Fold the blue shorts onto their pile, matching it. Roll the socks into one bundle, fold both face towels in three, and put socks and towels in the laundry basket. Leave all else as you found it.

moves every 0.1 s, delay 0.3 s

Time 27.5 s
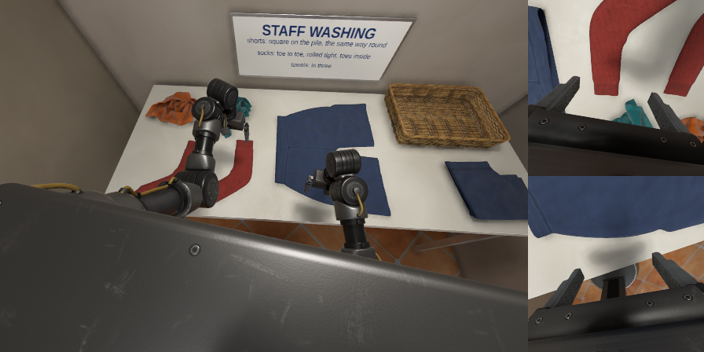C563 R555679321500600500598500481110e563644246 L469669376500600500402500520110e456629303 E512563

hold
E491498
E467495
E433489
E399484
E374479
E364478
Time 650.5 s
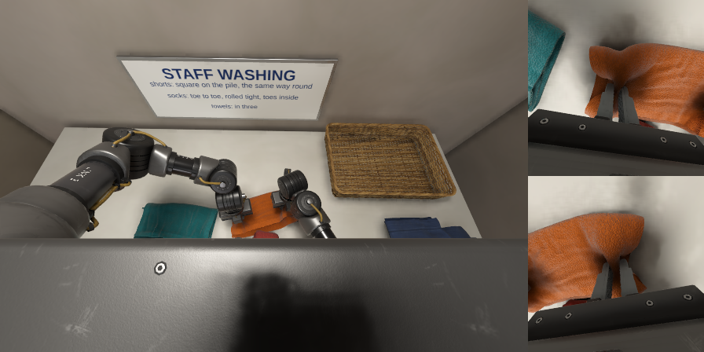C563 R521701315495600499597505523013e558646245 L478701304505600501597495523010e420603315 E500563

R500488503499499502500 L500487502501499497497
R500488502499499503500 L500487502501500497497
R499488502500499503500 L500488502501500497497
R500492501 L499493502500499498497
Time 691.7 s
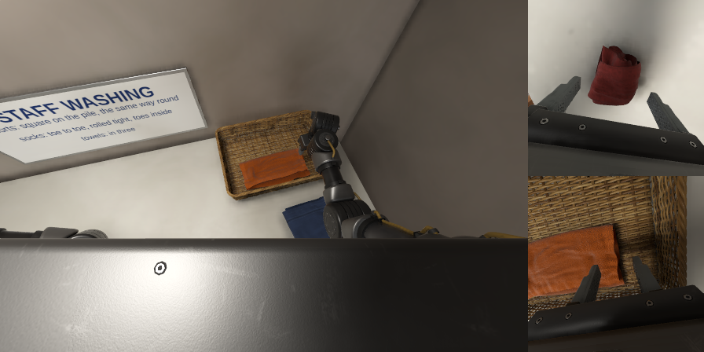C563 R547684371494598519596500529052e556634284 L414693256500600500498500600108e354591262 E500563

L499516500
L500516500
L501517500
L500517500
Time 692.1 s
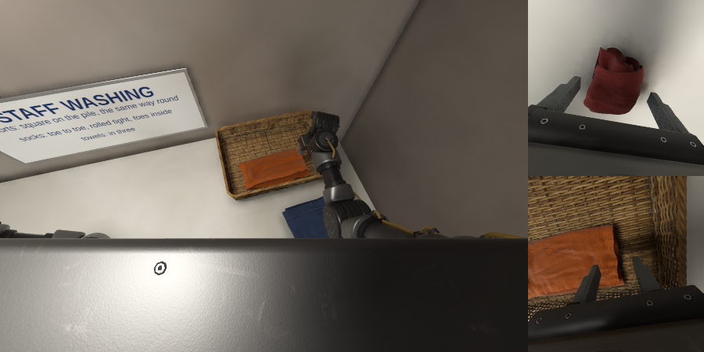C563 R547684371494598519596500529052e556634284 L414699256500600500498500600108e356594262 E500563

L500516500
L500510500
hold
hold
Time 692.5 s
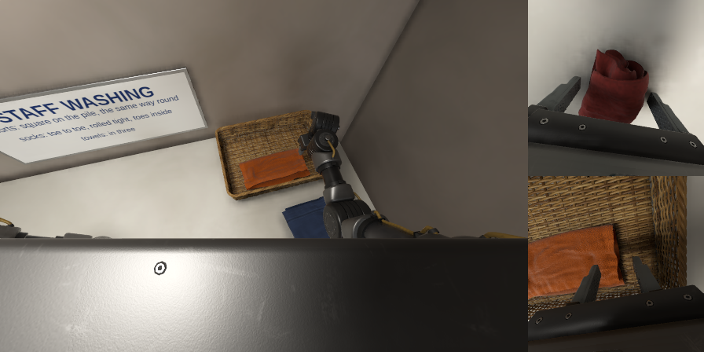C563 R547684371494598519596500529052e556634284 L414706256500600500498500600108e358597262 E500563

L500500500500500500496
hold
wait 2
L500499500500500500496
hold
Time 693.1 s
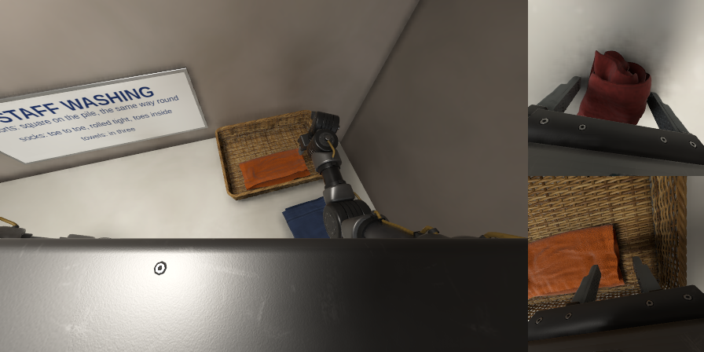C563 R547684371494598519596500529052e556634284 L414707256500600500498500600104e358598262 E500563

L500500500500500500496
hold
L500500499500500500496
hold
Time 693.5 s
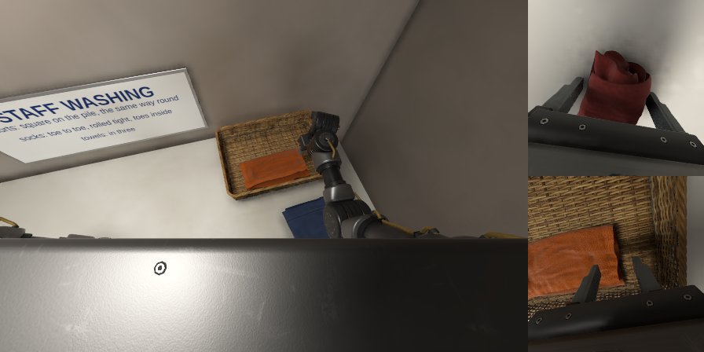C563 R547684371494598519596500529052e556634284 L414706256500600500498500600096e358598262 E500563

L500500500500500500496
hold
L500500500500500500496
hold
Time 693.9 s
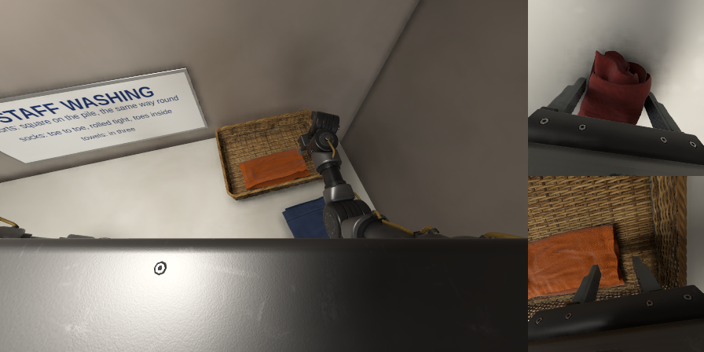C563 R547684371494598519596500529052e556634284 L414707256500600500498500600088e358598262 E500563

L500499500500500500497
hold
hold
hold
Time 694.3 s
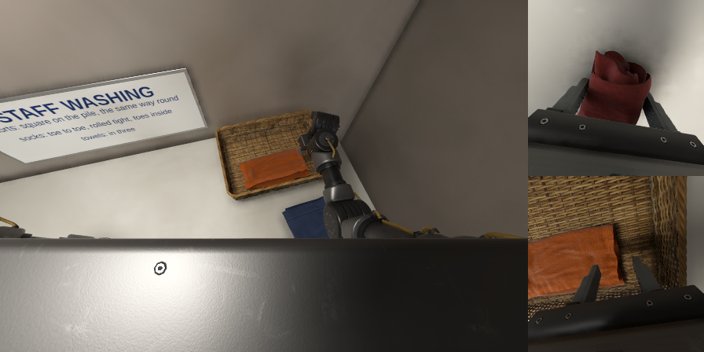C563 R547684371494598519596500529052e556634284 L414707256500600500498500600081e358598262 E500563

L500500500500500500496
hold
L500500500500500500496
hold
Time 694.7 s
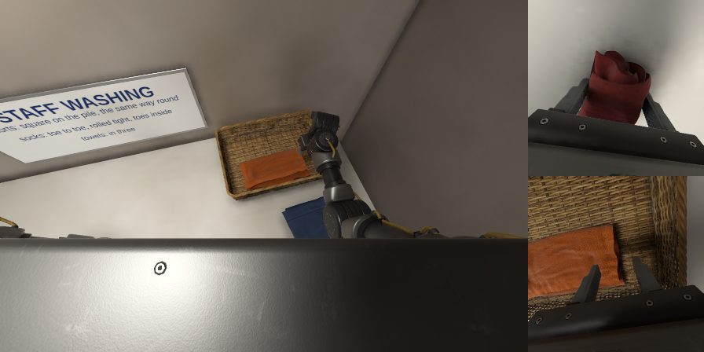C563 R547684371494598519596500529052e556634284 L414706256500600500498500600077e358598262 E500563

L500500500500500500496
hold
L501500500500500500497
hold
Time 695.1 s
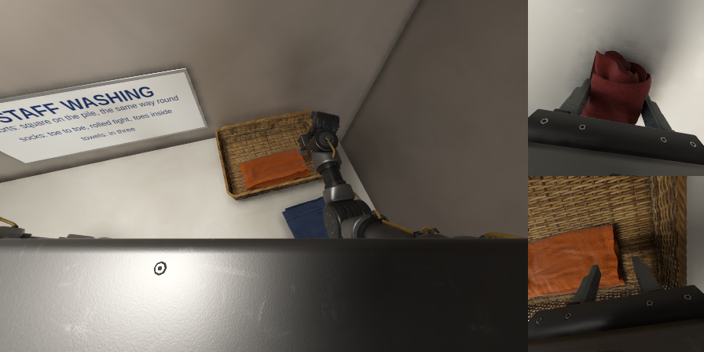C563 R547684371494598519596500529052e556634284 L414706256500600500498500600069e358598262 E500563

L500500499500500500496
L500500499
L500500500500500500496
hold
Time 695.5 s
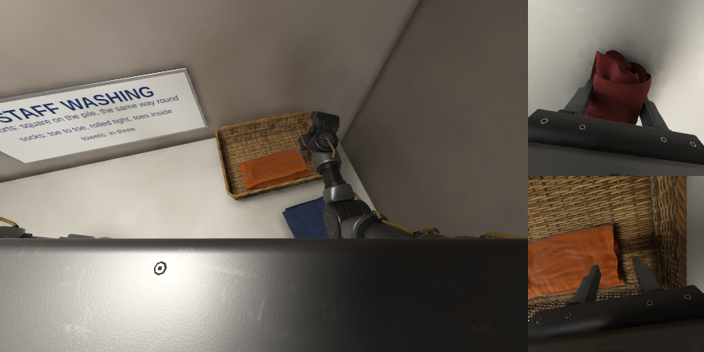C563 R547684371494598519596500529052e556634284 L414706256500600500498500600062e358598262 E500563

L500500500500500500496
hold
L500500500500500500496
L500500500
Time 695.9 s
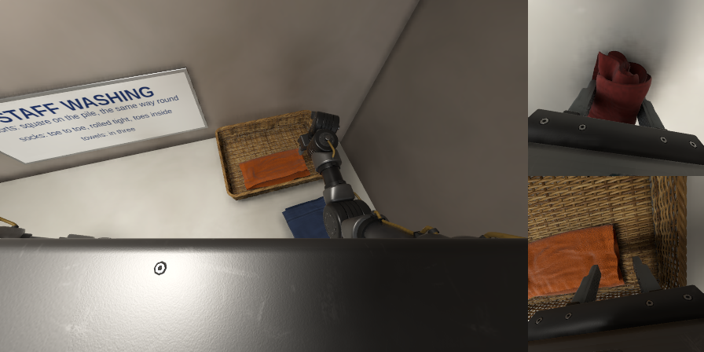C563 R547684371494598519596500529052e556634284 L414707256500600500498500600054e358598262 E500563

L500500500500500500496
hold
L500500500500500500496
hold
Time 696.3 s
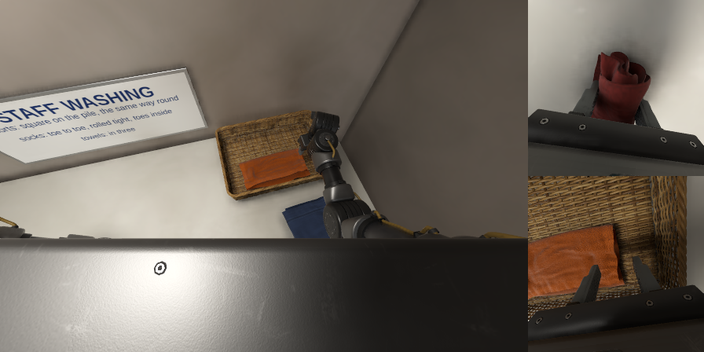C563 R547684371494598519596500529052e556634284 L414707256500600500498500600047e358598262 E500563

L500500500500500500497
hold
hold
hold
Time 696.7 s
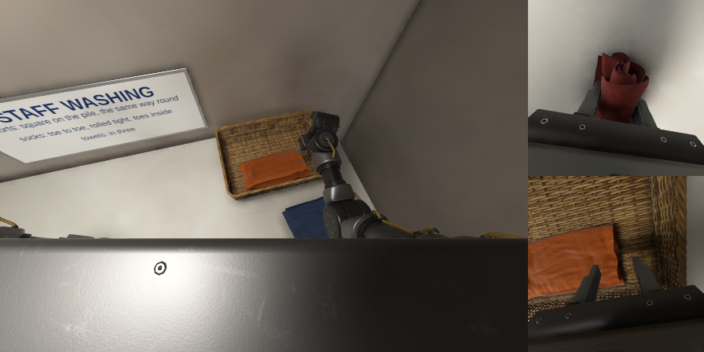C563 R547684371494598519596500529052e556634284 L414706256500600500498500600040e358598262 E500563

hold
hold
L500500500500500500503
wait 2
L500500500500500500497
hold
L500500500500500501496
hold
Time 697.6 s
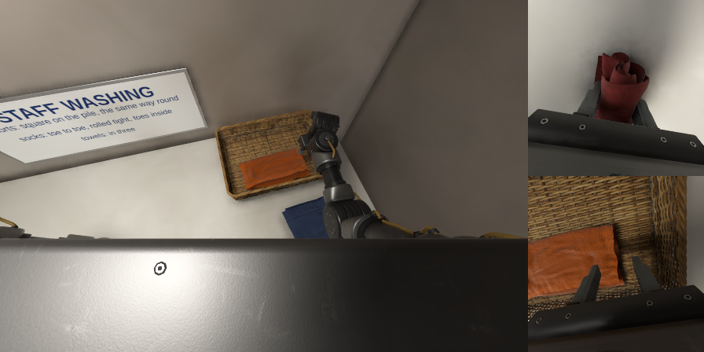C563 R547684371494598519596500529052e556634284 L414706256500600500498500600044e358598262 E500563

L501500500500500500500
L500500500500500500496
hold
L500501499500500500497
hold
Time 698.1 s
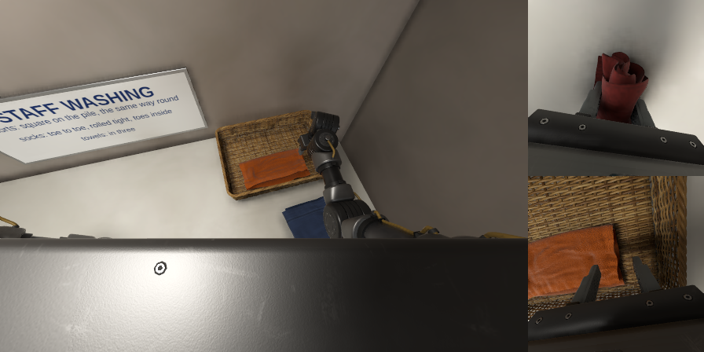C563 R547684371494598519596500529052e556634284 L414706256500600500498500600036e358598262 E500563

L500500500
L500496500
L500491501
L501487501
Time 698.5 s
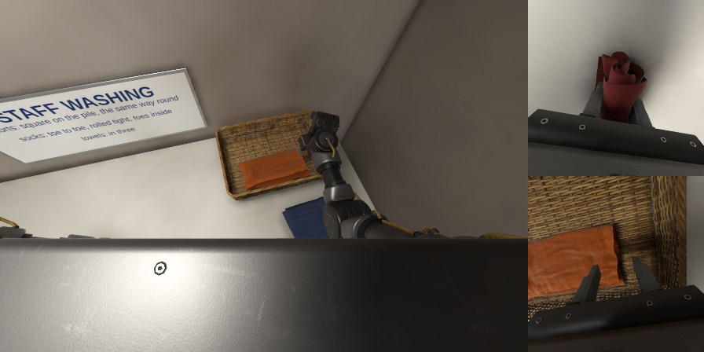C563 R547684371494598519596500529052e556634284 L414706256500600500498500600034e358598262 E500563

L501485502
L501484502
L502483503
L502481504e499491508
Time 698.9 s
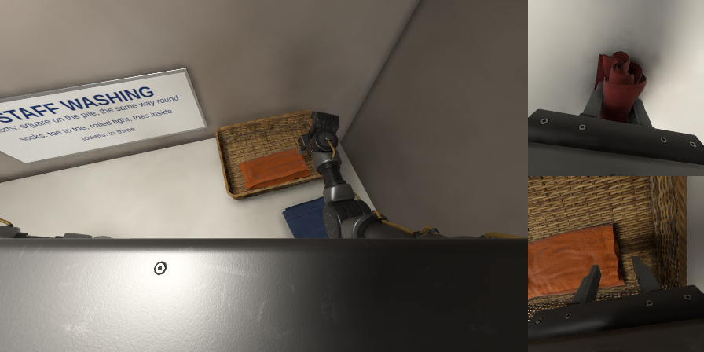C563 R547684371494598519596500529052e556634284 L414702256500600500498500600033e357596262 E500563

L502481504
L503479506
L506477509500499501500
L510474514
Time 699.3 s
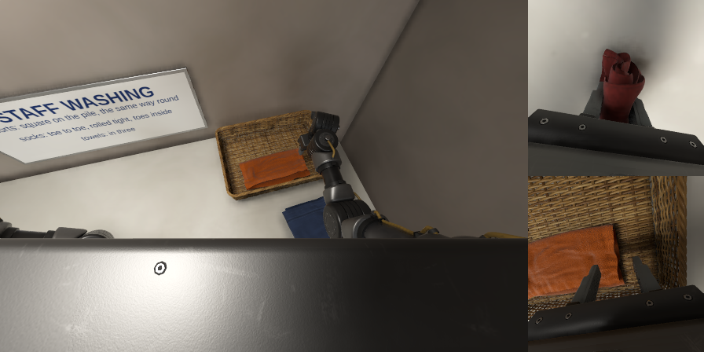C563 R547684371494598519596500529052e556634284 L414695258500600500498500600033e356592264 E500563

L513472518500499500500
L516470523500498500500
L518470526501497500500
L519471529501497501500
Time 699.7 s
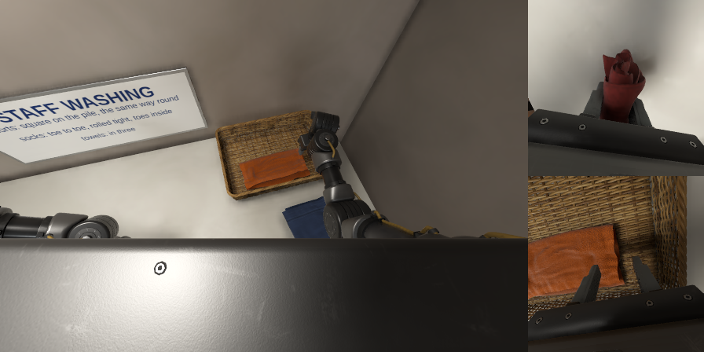C563 R547684371494598519596500529052e556634284 L418686263500600501497499600033e358590272 E500563

L521473530501498501500e541487564
L521476532501498502500
L521480532501497501500e541479551
L521484531501497501500e536476544
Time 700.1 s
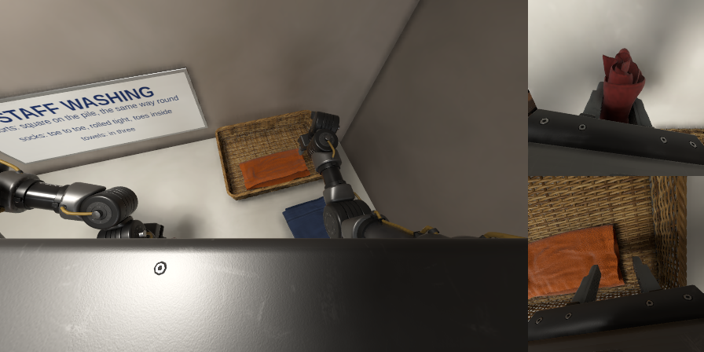C563 R547684371494598519596500529052e556634284 L425674273500600502494498600033e369587293 E500563

L522488531501497500500e533475536
L523490534501497501500e530479530
L524490536501496500500e526481522
L525490538502496500500
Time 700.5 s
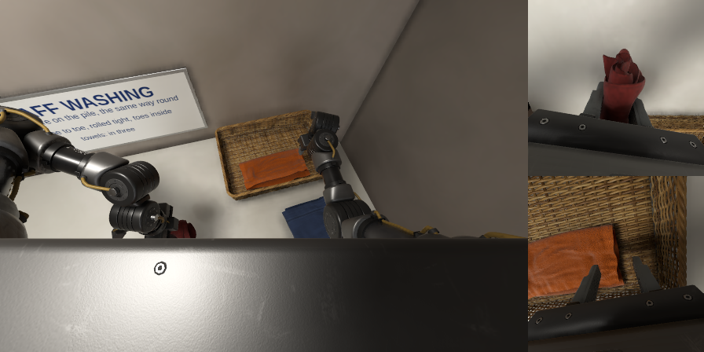C563 R547684371494598519596500529052e556634284 L433667285499600504490496599033e383578311 E500563

L527491539502496500500
L528492541502497500500
L528493542502497500500
L527494541502497501500
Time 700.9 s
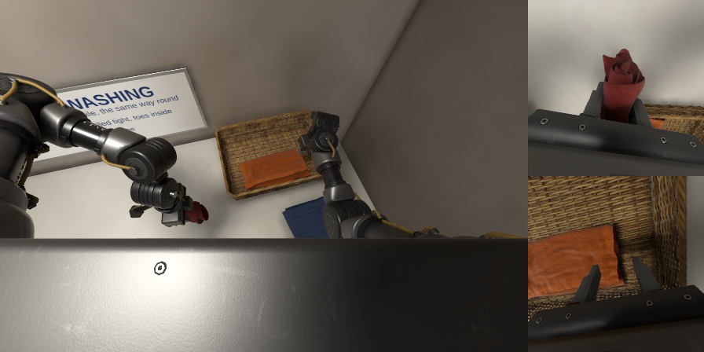C563 R547684371494598519596500529052e556634284 L442664300498600506485494599033e392571319 E500563

L527494542502496501500
L527494541502496500500
L526495541503497500500
L525496539503498500500e524492509
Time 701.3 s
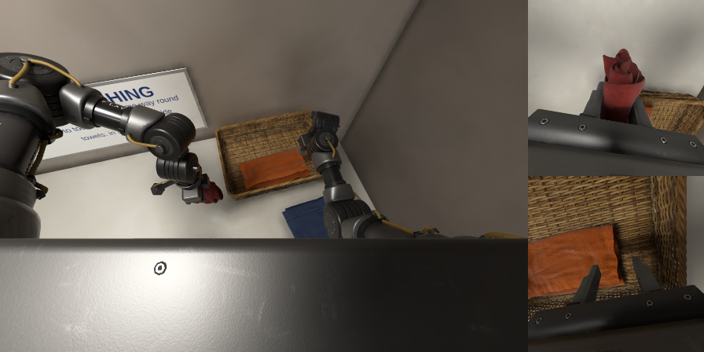C563 R547684371494598519596500529052e556634284 L453661316497600508481492598033e402567324 E500563

L523498536503498500500e524494508
L522500534502498500500e523495507
L521501533502498500500e521501505
L519503532502498500500e523500505
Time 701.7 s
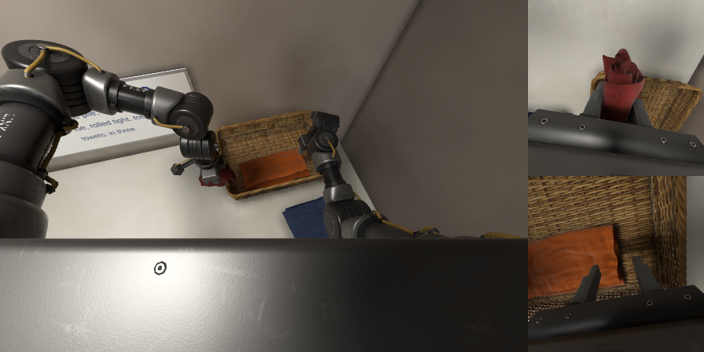C563 R547684371494598519596500529052e556634284 L462660331496599511477489597033e411564328 E500563

L519505531503498500500e522503504
L518508531503498500500
L518509530503498500500
L517512529
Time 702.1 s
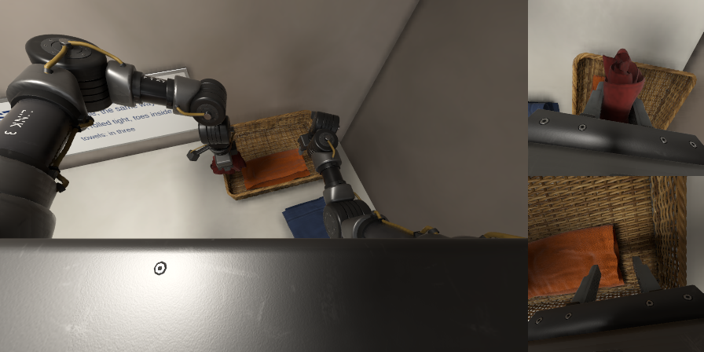C563 R547684371494598519596500529052e556634284 L470661344495599513475486596033e420564330 E500563

L517513528502499500500
L517514528503499501500
L516515527503498501500
L516517526
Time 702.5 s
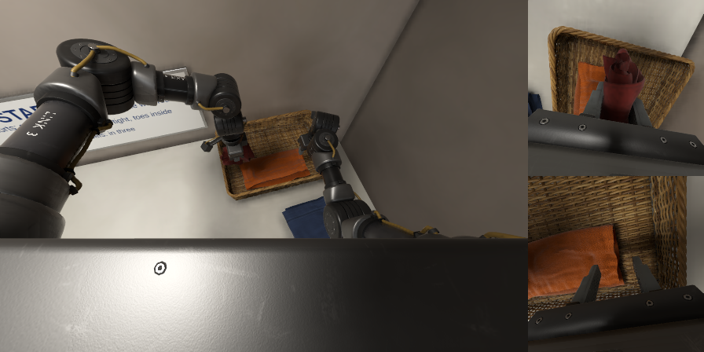C563 R547684371494598519596500529052e556634284 L476666355495599515473484595033e429568331 E500563

L514518525502499500500
L510513518
L504506508502500500500
hold
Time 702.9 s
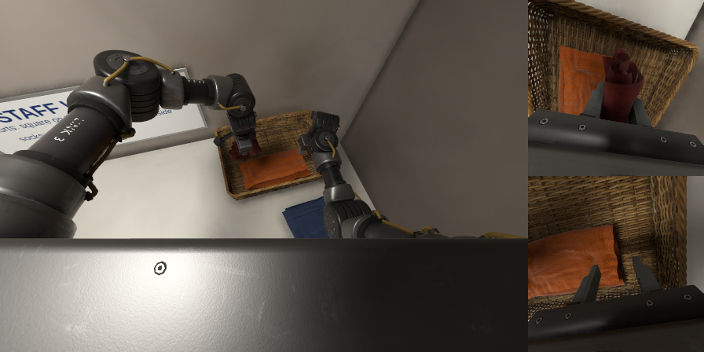C563 R546684371494598519596500529052e556634284 L482672366494598518471481594033e440573330 E500563

hold
L499500499
hold
hold
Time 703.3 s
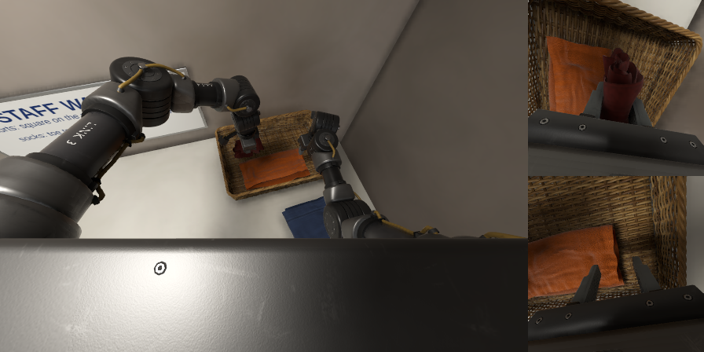C563 R547684371494598519596500529052e556634284 L484674368494598519471480594033e442574330 E500563

hold
hold
hold
hold
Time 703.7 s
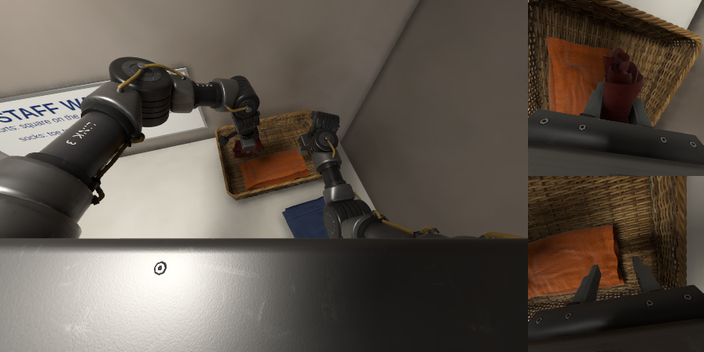C563 R546684371494598519596500529052e556634284 L483674368494598519471480594033e442574330 E500563

hold
hold
hold
hold
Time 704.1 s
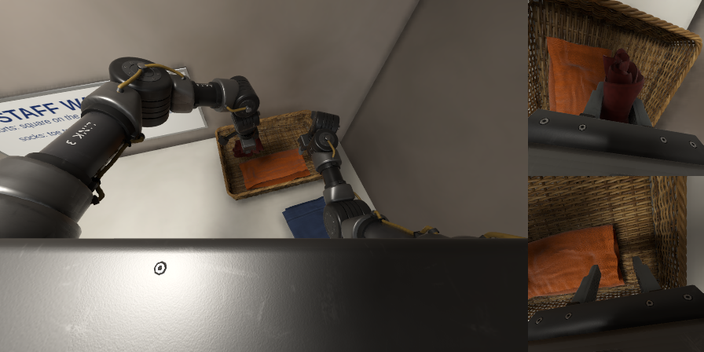C563 R547684371494598519596500529052e556634284 L483674368494598519471480594033e442574330 E500563

hold
Le498505499
Le495512497
L500500500e493520495
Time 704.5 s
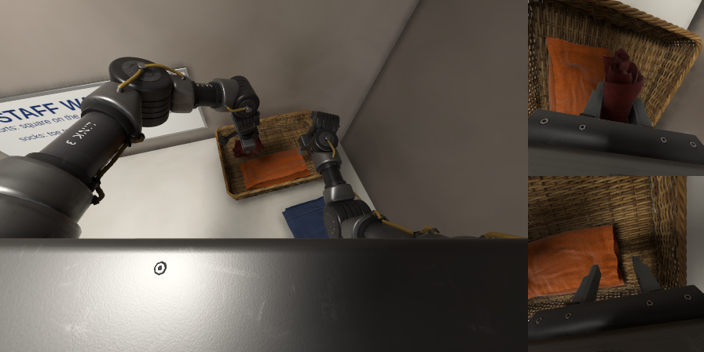C563 R547684371494598519596500529052e556634284 L483674368494598519471480594033e442574330 E500563

L500500500e492523493
Le494523493
Le495523492
Le496521492
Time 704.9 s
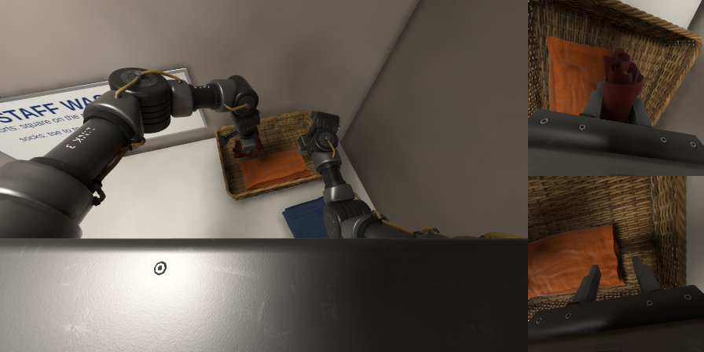C563 R547684371494598519596500529052e556634284 L484674368494598519471480594033e440580328 E500563

Le498522491
Le499521491
L500505501
L500512503
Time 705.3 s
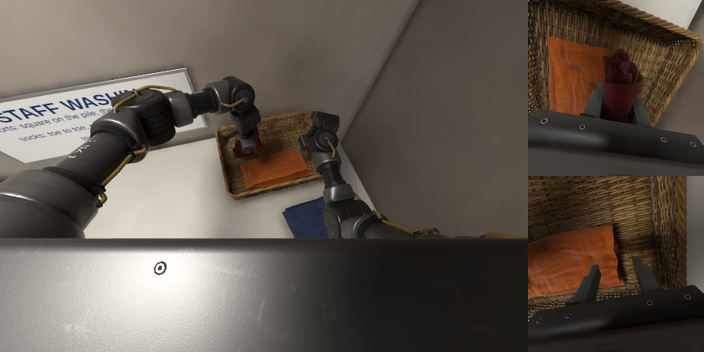C563 R547684371494598519596500529052e556634284 L483674368494598519471480594033e438589325 E500563

L500516505
L500517506
L500516507501500500500
L500515507
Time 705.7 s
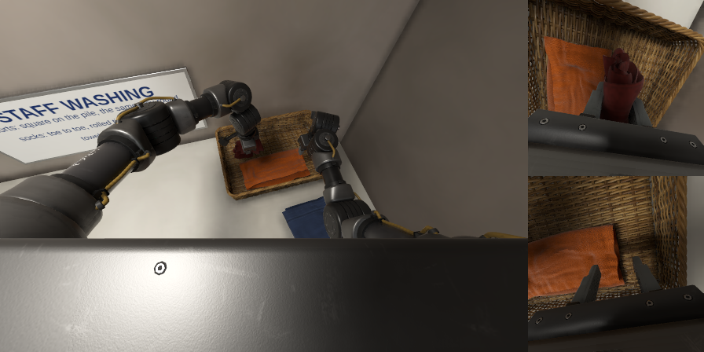C563 R547684371494598519596500529052e556634284 L483677369494598519471480594033e439593323 E500563

L500514507
L499513507501500500500
L499512508
L499510508502500500500
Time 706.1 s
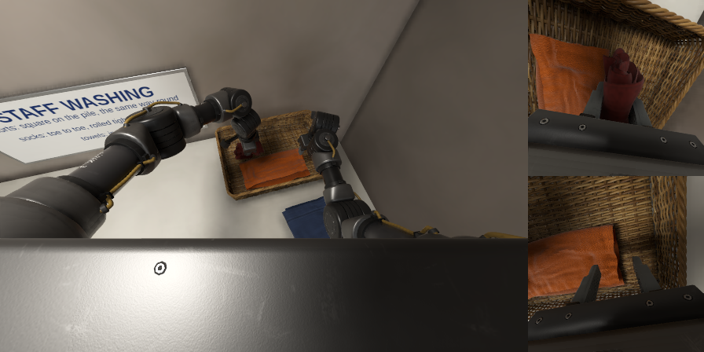C563 R547684371494598519596500529052e556634284 L483683372494598520471479593033e443595322 E500563

L499510509
L497509509502500501500
L497509510
L497508511502500500500
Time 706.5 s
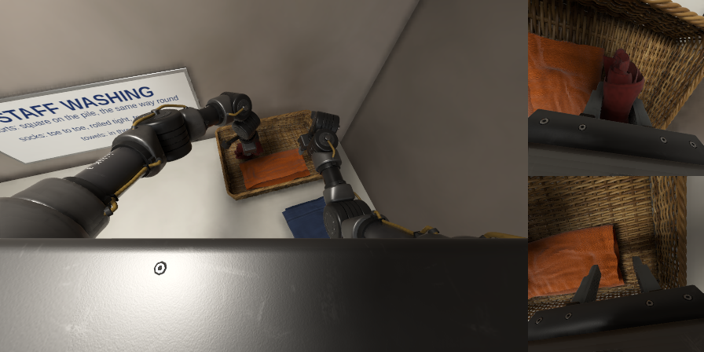C563 R547684371494598519596500529052e556634284 L483688375493597521471478593033e446596321 E500563

L496508511502500500500
L496508511503500501500
L497508510
L497508510502500501500
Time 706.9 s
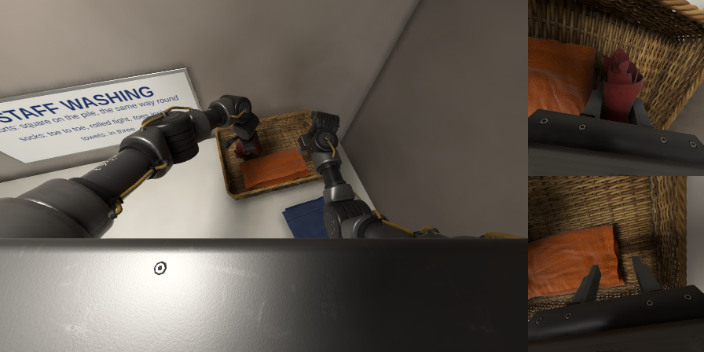C563 R546684371494598519596500529052e556634284 L481691379493597523471476593033e450596320 E500563

L498508510502500500500
L498508509502500500500
L500507510503500500500
L499507508
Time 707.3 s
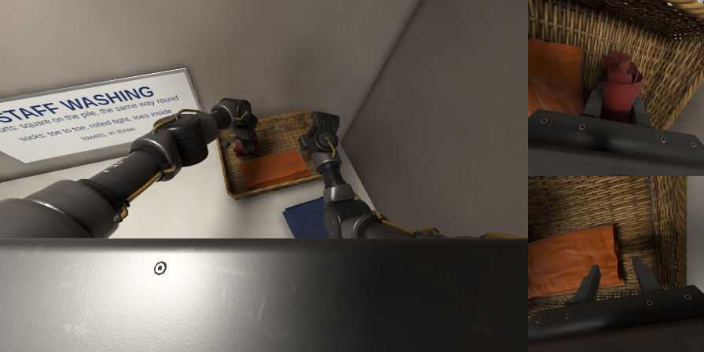C563 R547684371494598519596500529052e556634284 L480695383492596526472473592033e458597318 E500563

L498509507502500501500
L496509506
L498508507502500501500
L498507508
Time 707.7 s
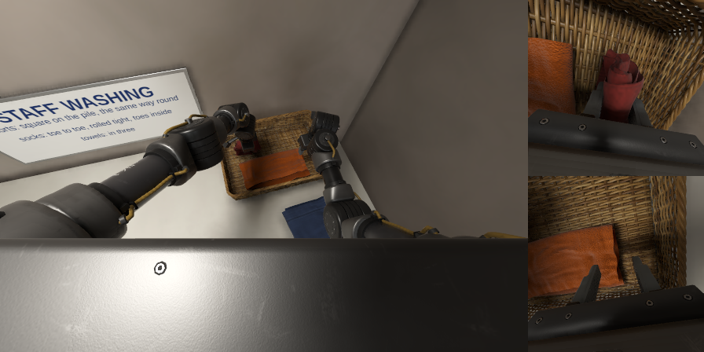C563 R546684371494598519596500529052e556634284 L480697386492595529472470591033e463598316 E500563

L501506509503501500500
L498507505e502515489
L497505502501500501500e505512490
L496504497
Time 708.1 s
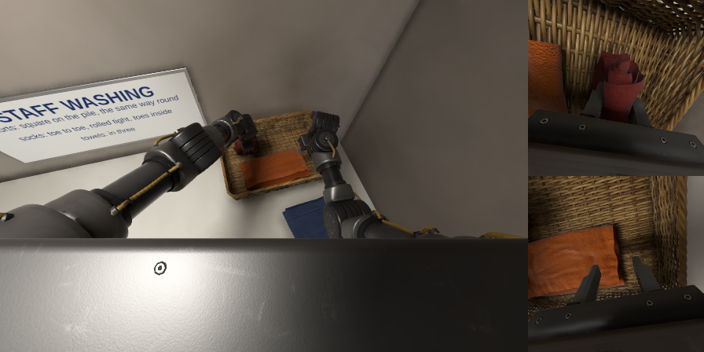C563 R547684371494598519596500529052e556634284 L479700388491595530472468591033e461603314 E500563

hold
Le501500500
L499500500500500500500
hold
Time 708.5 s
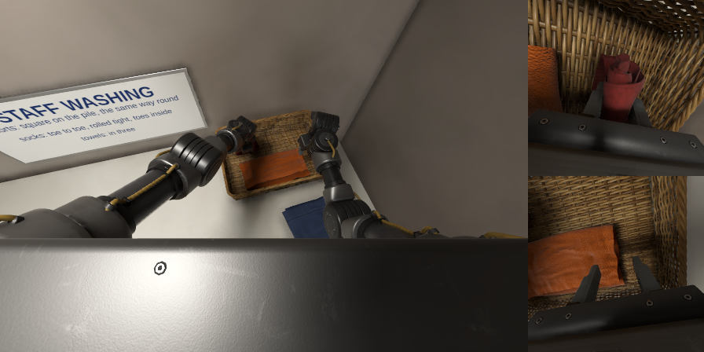C563 R546684371494598519596500529052e556634284 L478702389490595531472468590033e462606311 E500563

L500500500
hold
hold
L500500500500500500513
L501500500500500500523e503496503
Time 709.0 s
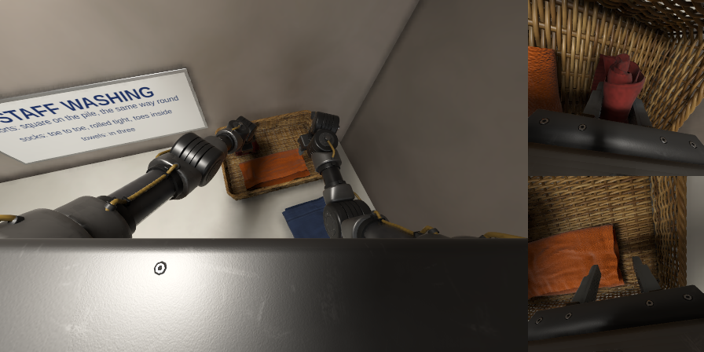C563 R547684371494598519596500529052e556634284 L478702389490595531472468590033e462606311 E500563

Le503497502
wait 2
L500499500500500500510
Le497506497
L501499500500500500507e495510495
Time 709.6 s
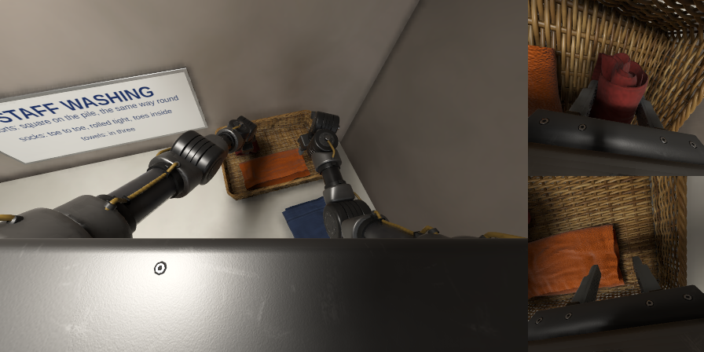C563 R546684371494598519596500529052e556634284 L478702389490595531472468590056e463605312 E500563

Le493512493
L500499499500500500506
L500498499
L501498498500500500504
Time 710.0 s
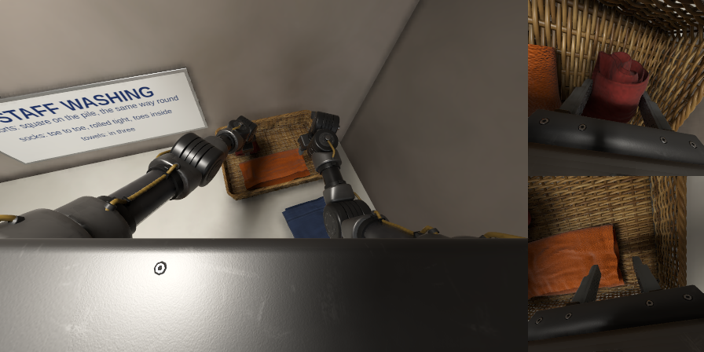C563 R547684371494598519596500529052e556635284 L478702389490595531472468590073e462607310 E500563

L501498498
L501498498
L500498498
L501497498
